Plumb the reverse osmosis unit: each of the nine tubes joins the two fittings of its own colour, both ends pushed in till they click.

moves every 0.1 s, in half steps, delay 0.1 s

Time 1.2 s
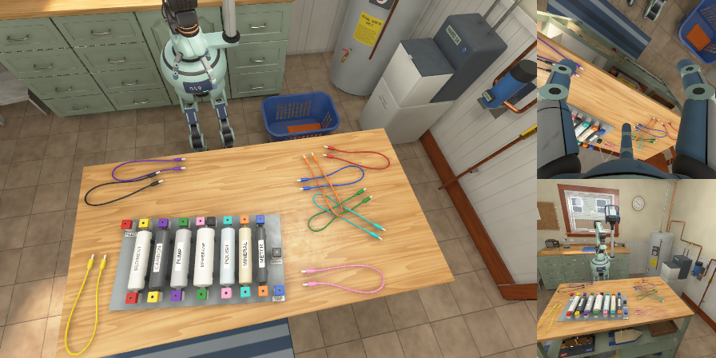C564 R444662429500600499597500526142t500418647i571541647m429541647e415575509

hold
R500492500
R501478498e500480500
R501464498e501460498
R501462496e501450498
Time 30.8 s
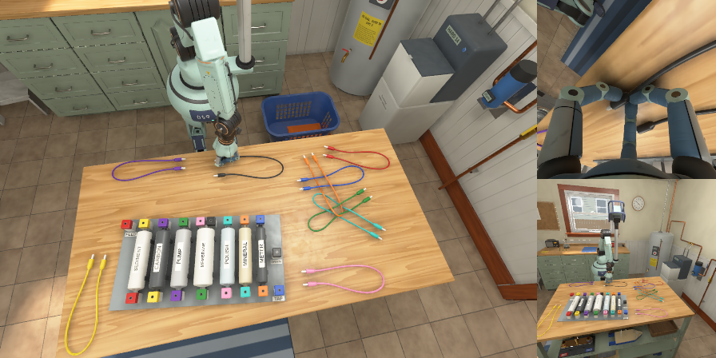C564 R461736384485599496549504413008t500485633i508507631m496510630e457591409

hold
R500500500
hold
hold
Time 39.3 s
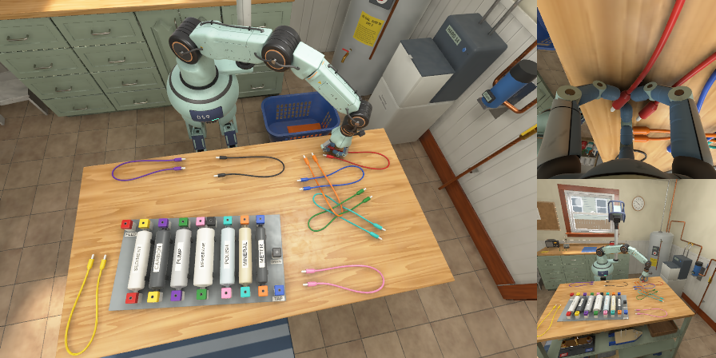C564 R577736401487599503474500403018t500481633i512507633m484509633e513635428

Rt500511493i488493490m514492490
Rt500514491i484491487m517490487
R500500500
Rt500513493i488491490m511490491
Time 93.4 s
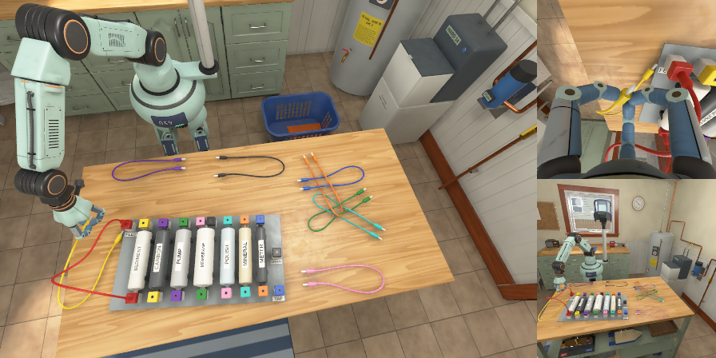C564 R363706305493598483592500461009t500482632i507507630m493508629e380600387

R547438577502530501500
R552470591502530501500
R553500596503530500500
R554530595503532500500
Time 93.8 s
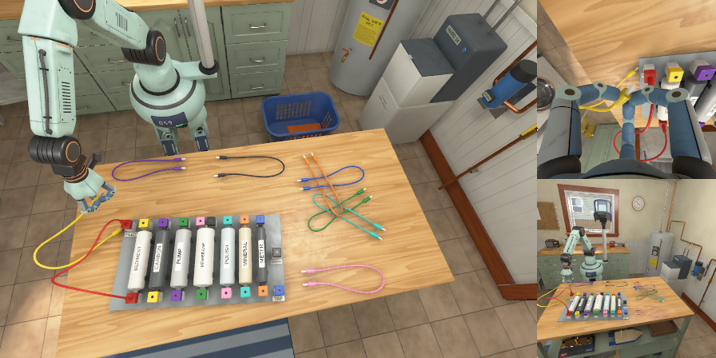C564 R373695323489598485581500441009t500482632i507507630m493508629e387585401

R553552586500530500500
R552570581500530500500
R551578572503530500500i497491495m500491498
R548582563503530500500
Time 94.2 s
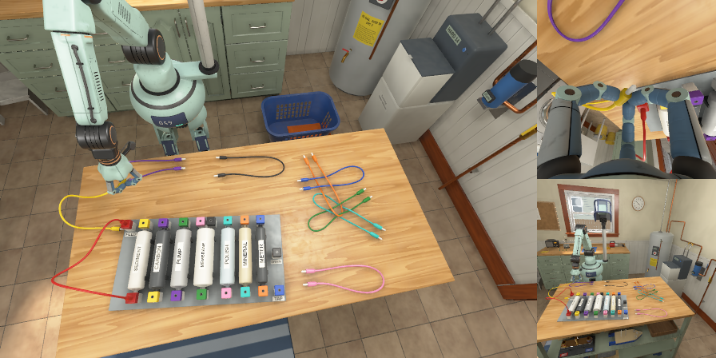C564 R384707341486598487566499425009t500482632i507507630m493507629e392581408

R546580552500528500500
R545580541500526500500
R540574527500524500500
R533560517500520500500
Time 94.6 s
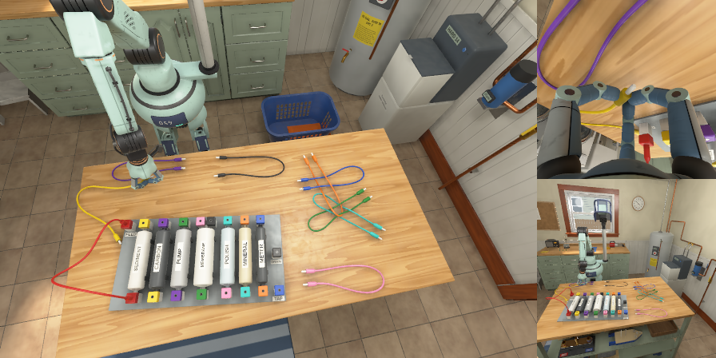C564 R394725352484598491549500413009t500482632i508507630m493507630e398586401

R523544512500514500500
R512524507
hold
R500500500500502497500
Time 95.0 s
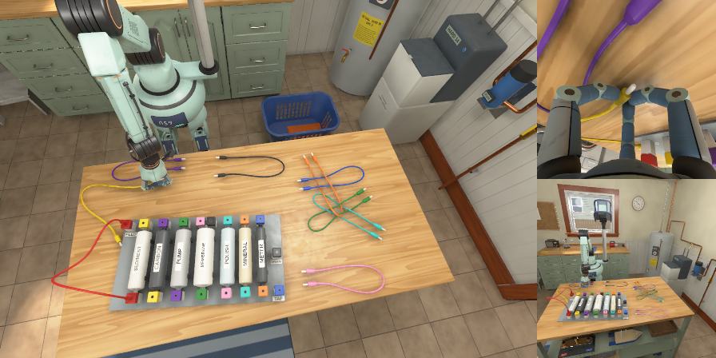C564 R398733354483598492542500409009t500482632i508507630m493507630e402592394

hold
R500500500500500500500
hold
Rt500511493m499491498
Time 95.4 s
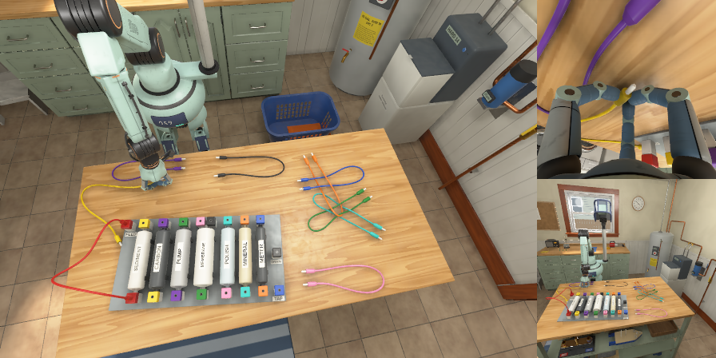C564 R398733354484598492541500409009t500482632i508507630m493507630e402592394

hold
hold
hold
R495468506
R489432514500502500500
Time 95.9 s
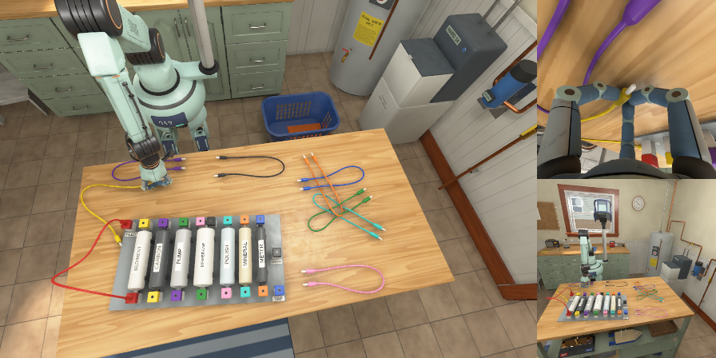C564 R398732354484598493541500409009t500482632i507507630m492507630e402592394

R483398520500504500500
R482382524500506500500
R481372526
R481372526502504501500
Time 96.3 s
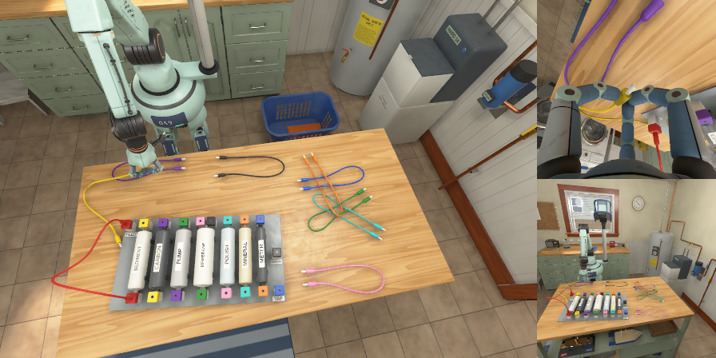C564 R394706359484598492538499408009t500482632i507507630m492507630e397576417

R479372525503506500500
R482372524503506500500
R485370524502504501500
R489370524502504501500i498491495
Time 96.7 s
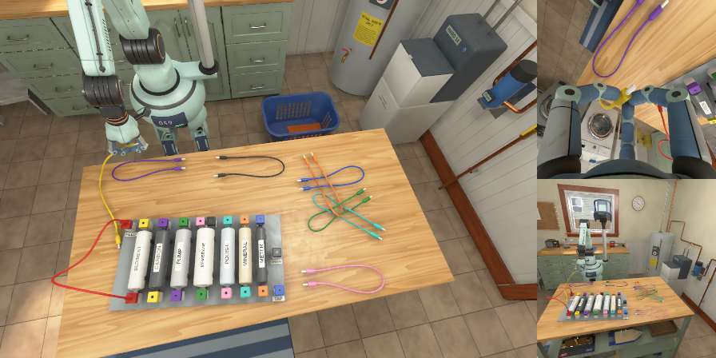C564 R390682364484598493535499406009t500482632i507507630m492507630e394569435

R503372522502506501500
R520372520502506501500
R539380519502504501500
R554388515502504501500
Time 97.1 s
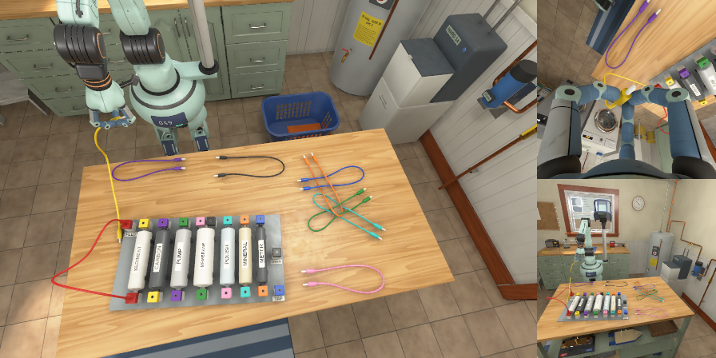C564 R392654369484598494532499405010t500482632i508507630m492507631e392566454

R570396510502506501500
R584406507
R592416506500504500500
R596424504500506500500
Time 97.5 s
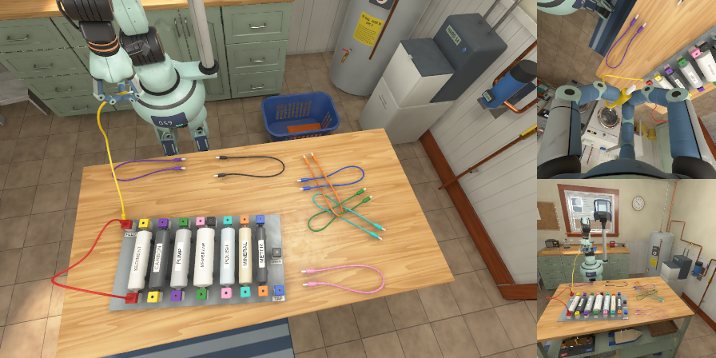C564 R408633372483598494529500404010t500482632i508507630m492507631e390566458

R603426499
R597440490503506500500
R561492468501506498500
R516546447500504500500
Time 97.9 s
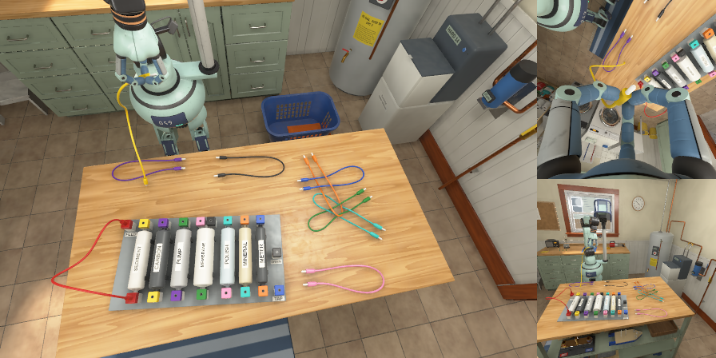C564 R429620370483598495525500403010t500482632i508507630m492507631e394567447

R476578445500504500500i499491496m500491496
R452590450500504500500
R442592454498504499500
R441592456498504499500
